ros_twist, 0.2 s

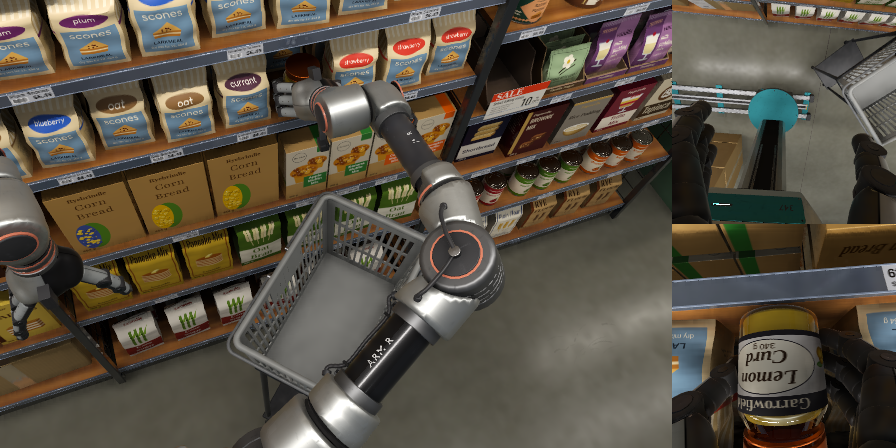R 728 -536 1208, 81 0 -59, 0 100 0, 65, tips 0 -44 145, 23 38 146, 0 38 146, -23 34 146. L 406 -60 1231, 0 0 -100, 0 -100 0, 126, tips 0 76 145, 23 -74 147, 0 -74 147, -23 -74 147. Camera -25 -248 2050, 45 -25 -86, -36 -93 7

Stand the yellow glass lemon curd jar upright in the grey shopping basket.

right_twist: {linear: {x: -0.001, y: 0.003, z: 0.039}, angular: {x: 0.02, y: -0.01, z: 0.00}}
right_gripper: {position: 0.050}
right_thumb: {thumb_x: 0.000, thumb_y: 0.000, thumb_z: 0.000}
right_index: {index_x: 0.000, index_y: 0.000, index_z: 0.000}
right_middle: {middle_x: 0.000, middle_y: 0.000, middle_z: 0.000}
right_ring: {ring_x: 0.000, ring_y: 0.000, ring_z: 0.000}
left_twist: {linear: {x: 0.000, y: 0.000, z: 0.000}, angular: {x: 0.00, y: 0.00, z: 0.00}}
left_gripper: {position: 0.126}
left_thumb: {thumb_x: 0.000, thumb_y: 0.000, thumb_z: 0.000}
left_index: {index_x: 0.000, index_y: 0.000, index_z: 0.000}
left_middle: {middle_x: 0.000, middle_y: 0.000, middle_z: 0.000}
left_ring: {ring_x: 0.000, ring_y: 0.000, ring_z: 0.000}
